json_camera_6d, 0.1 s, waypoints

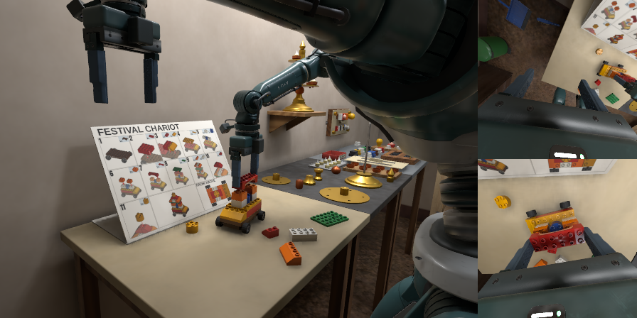R 19 54 803, -2 98 21, 49 -17 86, 94. L -181 -103 470, -3 98 21, 48 -17 86, 88. Base. Camera 346, 3 -98 -21
{"right": {"position": [0.019, 0.054, 0.803], "rotation": [-0.874, -0.121, 0.471, 0.485, -0.168, 0.858], "gripper": 0.094}, "left": {"position": [-0.181, -0.103, 0.470], "rotation": [-0.877, -0.131, 0.462, 0.479, -0.169, 0.861], "gripper": 0.088}, "base": [0.000, 0.000, 0.000]}

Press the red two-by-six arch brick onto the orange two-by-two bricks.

{"right": {"position": [0.017, 0.057, 0.802], "rotation": [-0.877, -0.124, 0.463, 0.479, -0.175, 0.860], "gripper": 0.085}, "left": {"position": [-0.181, -0.103, 0.470], "rotation": [-0.875, -0.130, 0.466, 0.483, -0.171, 0.859], "gripper": 0.088}, "base": [0.000, 0.000, 0.000]}
